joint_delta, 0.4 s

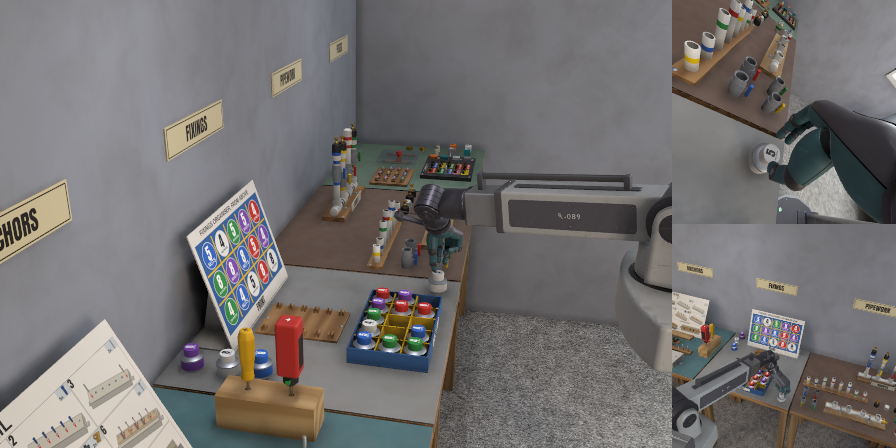R joints 21 82 56 -37 -81 91, 526 -302 879, -1 0 -100, -28 -96 0, 37, tips 15 22 122, 24 73 123, 6 73 123, -8 31 78, -18 32 70. Torso joints 657. Base. Camera 428 1379 1639, 20 -91 -36, -98 -21 -1

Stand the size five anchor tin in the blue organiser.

R502492502495508505501t500500500i500500500r500500500l500501500 B500500500
